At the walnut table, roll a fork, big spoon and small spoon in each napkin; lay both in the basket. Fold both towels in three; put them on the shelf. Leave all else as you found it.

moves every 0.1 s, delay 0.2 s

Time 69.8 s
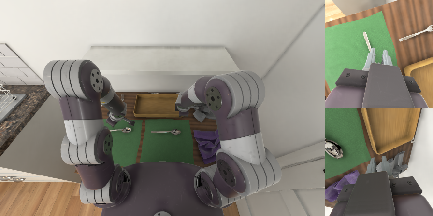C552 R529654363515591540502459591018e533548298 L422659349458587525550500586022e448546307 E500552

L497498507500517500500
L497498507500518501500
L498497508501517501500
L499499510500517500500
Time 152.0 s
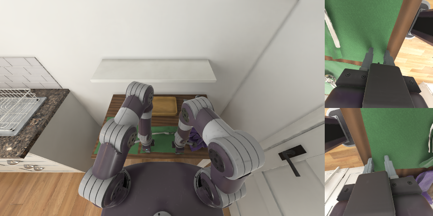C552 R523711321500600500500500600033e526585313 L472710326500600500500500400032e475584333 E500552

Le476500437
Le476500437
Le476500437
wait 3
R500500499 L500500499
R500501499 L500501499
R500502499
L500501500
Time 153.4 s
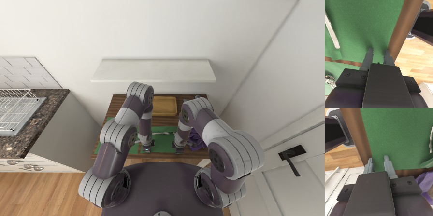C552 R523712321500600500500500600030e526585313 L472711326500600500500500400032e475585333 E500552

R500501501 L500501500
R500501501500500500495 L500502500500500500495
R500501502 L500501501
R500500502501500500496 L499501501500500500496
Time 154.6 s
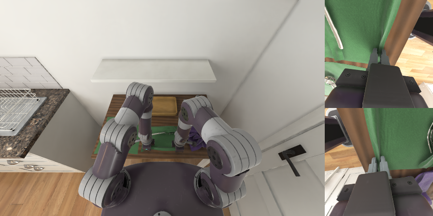C552 R522712323500600500500500600012e525585315 L472711328500600500500500400012e475585334 E500552

R500500502
R500501501500500500497 L500501502501500500497
R500501502
R500501502 L500501501
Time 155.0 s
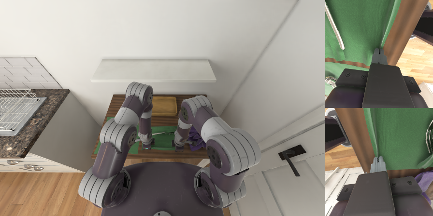C552 R523712324500600500500500600003e525585316 L472711329500600500500500400002e474585334 E500552

R500501501500500500504 L500501501500500500504
hold
hold
hold
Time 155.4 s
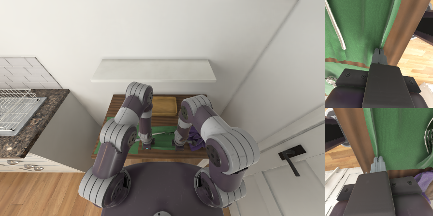C552 R523712324500600500500500600002e525585317 L473711329500600500500500400002e474585334 E500552

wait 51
R500500500
hold
hold
hold
R500499501e503501491 L499499500
R500497502e503499491 L499497500
R500493503e505496488 L500493501499500500500
R500490503e503493491 L500489501
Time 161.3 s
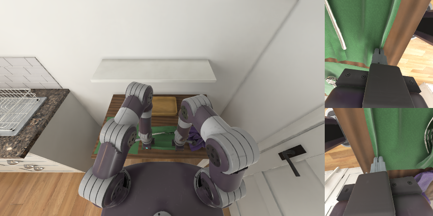C552 R523712324500600500500500600002e525585317 L472711329500600501500501400002e474585334 E500552

R500488504498500499500e503493493 L500488502499500500500
R501486505 L500488502
R501487506e501491495 L500487504499500500500e499493497
R499490505499500499500 L500488505498500500500
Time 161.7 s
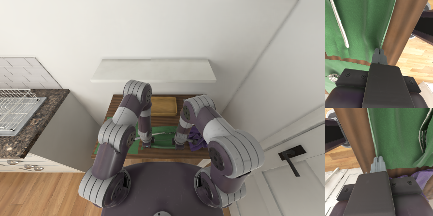C552 R522709326498600500500500600002e527583314 L472708330500600499500499400002e473581333 E500552

R500488505498500498500e503495487 L501487504e498494497
R500489505e508498476 L499488507499500501500e497489494
R501487505e504497483 L497488507499500502500e495490493
R501488505498499496500e487484538 L499488506499500500500e493492490
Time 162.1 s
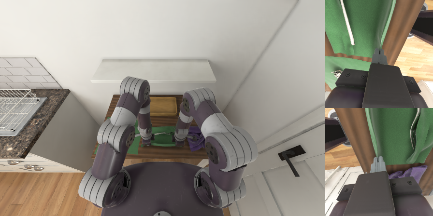C552 R522704328498600498501502600002e528578316 L473703332500600497500497400002e472576331 E500552

R500490507497499496500e499498492 L501490504e493493490
R500493505e499498508 L501492505498500498500e493495491
R500493503e507506468 L500493503498500499500
R500495501499500497500e507509465 L500494501
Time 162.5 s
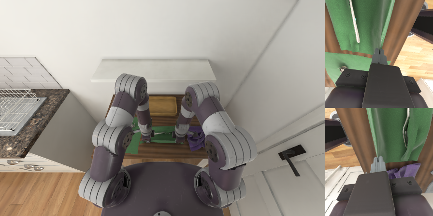C552 R522699332498600497500503600002e528573320 L472697335499600496500496400002e470571328 E500552

R500496501e507511464 L500497500
Re507511464
Re507510464
Re507510464
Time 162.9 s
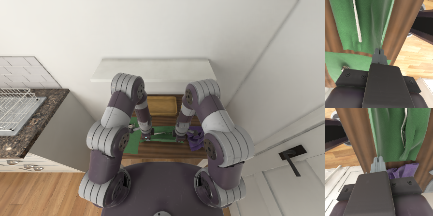C552 R522697332498600496500504600002e528571321 L472695336500600495500495400002e468569326 E500552

hold
hold
hold
hold
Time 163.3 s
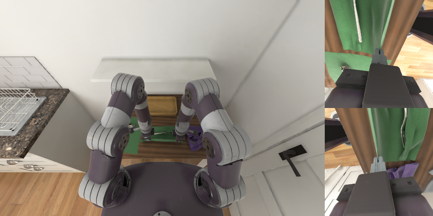C552 R522696333499600496500504600002e527570324 L472695336500600495500495400002e468569327 E500552

hold
hold
hold
hold
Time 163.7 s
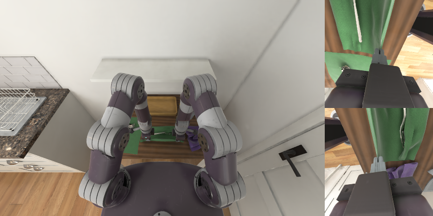C552 R522696333499600495500505600002e526569325 L472695336500600495500495400002e468569326 E500552

hold
hold
hold
R500498499501500500500 L500498499
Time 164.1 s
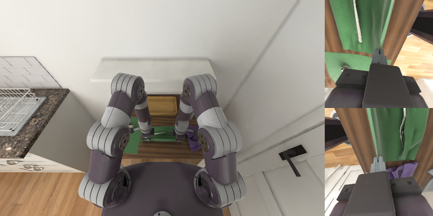C552 R522696333499600495500505600002e526569325 L472695336500600494500494400002e468569326 E500552

R500498500502500501500e501498501 L500498500
R500497502503500502500e505498496 L500497501e499500502
R501496502505500504500e504499496 L500496502e499498498
R501495501506500505500 L501495502
R502493502508500506500 L501494503
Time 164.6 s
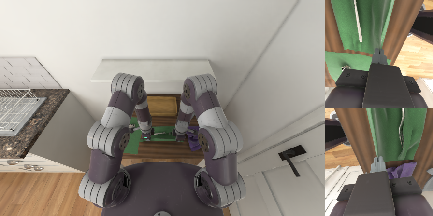C552 R522696334498600498500502600002e527569324 L472695337500600494500494400002e468569326 E500552

R502493504510500505500 L500495504
R501494505510500504500 L500495504
R501495504508500502500e511508456 L500494505e499499501
R500495505507500499500 L500494507
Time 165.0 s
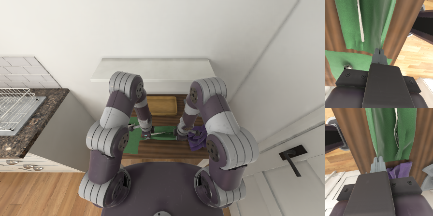C552 R523693335491599508500492600002e531567316 L473692338500600494500494400002e468567325 E500552

R501494507508501497500 L500495508
R501493508508501497500 L500494508
R500494508506500498500 L499495508
R500495510504500498500 L499495510
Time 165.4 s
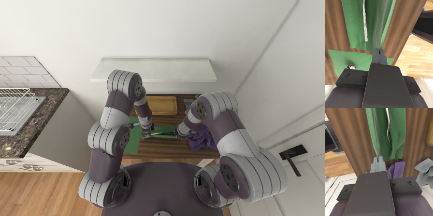C552 R523691338491598519501481598002e534569303 L473689342500600494500494400002e467566325 E500552

R500497511501501498500 L500496512
R500497512499501498500 L500496513
R500496513498500498500 L500497513
R500496513497500499500 L500497512
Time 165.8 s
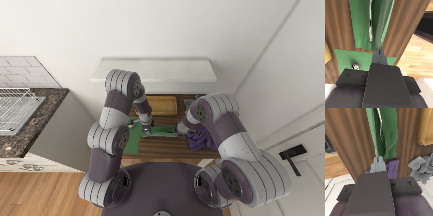C552 R523689343494597524501476597002e533568304 L473687346500600494500494400002e466565326 E500552

R500497513497501499500 L500497513
R500498513497500498500 L500497513
R500498512497500498500 L499498511
R499499510497500499500 L499500510
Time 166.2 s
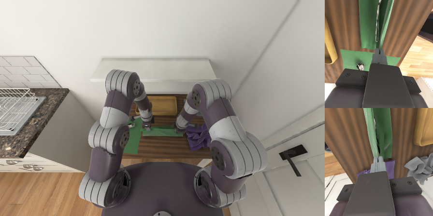C552 R523688349496598520501480598002e530565315 L473686352500600494500494400002e465566327 E500552

R499500506 L500500507
hold
hold
L500499499
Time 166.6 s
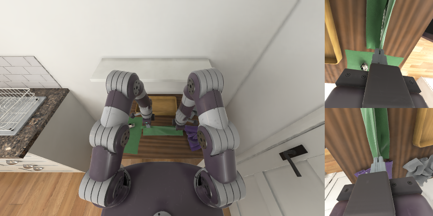C552 R523688352498599515500485599002e529564324 L473686357500600494500494400002e465568327 E500552

hold
hold
hold
hold
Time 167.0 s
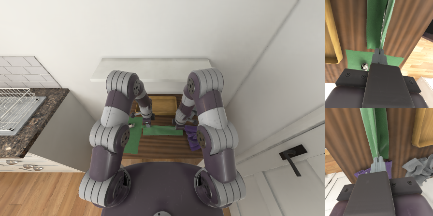C552 R523687353498599516500484599002e529564325 L473686357500600495500495400002e465568328 E500552

hold
L500499498
L500499498
hold
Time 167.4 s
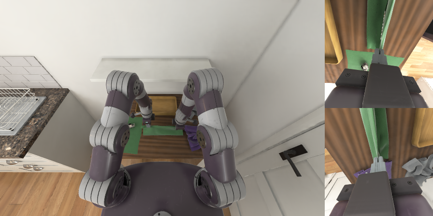C552 R523687353498599516500484599002e529564324 L473686357500600494500494400002e465568328 E500552

hold
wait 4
R501499501500501499500 L500499500
R501500503 L500499502
R501501506499500497500 L500500504
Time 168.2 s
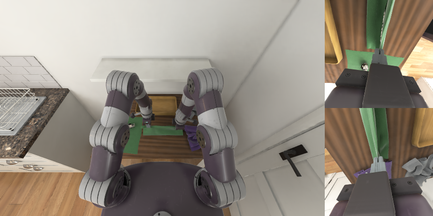C552 R523687353498599516500484599002e529564324 L473686357500600494500494400002e465568328 E500552

R500500508498501495500e495504505 L500501505e500504503
R499500510497501495500 L500501507
R498499508496501495500 L499501507
R497498508495501496500 L499500507
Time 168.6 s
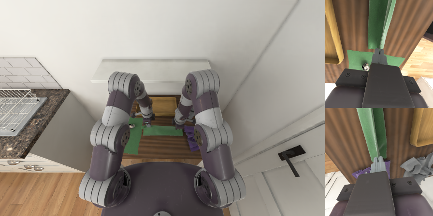C552 R523690356501599517500483599002e527567327 L473688359500600494500494400002e465570329 E500552

R498502509495500497500 L499502508
R500503510496500498500 L500503509500499500500
R500504509496500499500 L500504509
R500504509496500500500 L500504509
